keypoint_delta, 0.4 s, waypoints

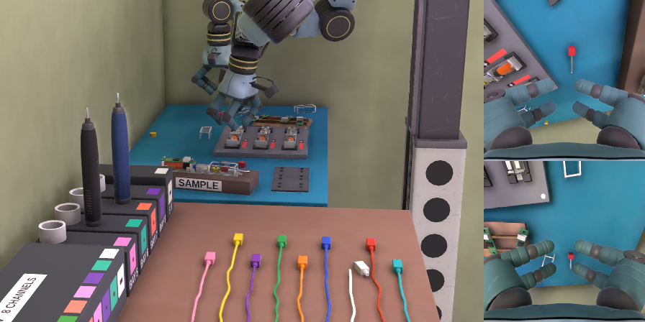R -55 453 2005, 2 100 4, -98 1 19, 23, tips 19 -20 109, 19 20 109, -19 19 109, -19 -19 109. L -23 449 1665, -17 98 12, -55 1 -84, 23, tips 18 20 109, 19 -20 109, -19 -20 109, -19 19 109. Base. Camera 526, 0 30 95, 100 0 0

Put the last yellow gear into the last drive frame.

R416515430473500543494499456t500500500i500500500m500500499r500501499 L501503482499501489495501501t500499500i500500500m500500500r500500500 B500500500
